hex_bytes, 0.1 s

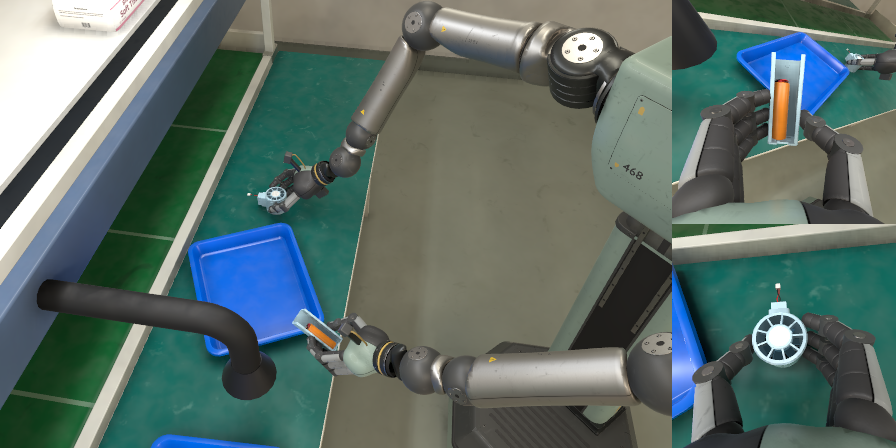R -147 1047 1073, -75 65 13, 17 0 99, 53, tips 0 -39 145, 23 29 147, 0 31 147, -23 29 147. L -11 944 584, -68 48 56, 52 -22 83, 27, tips 0 23 145, 23 -22 147, 0 -21 147, -23 -21 147. Camera 1081, 0 73 68, 100 -1 0

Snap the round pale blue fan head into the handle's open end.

8008008008008008009578008008008007EE800800800800800844801800800800800800800E75800800800800800800800800800800800800
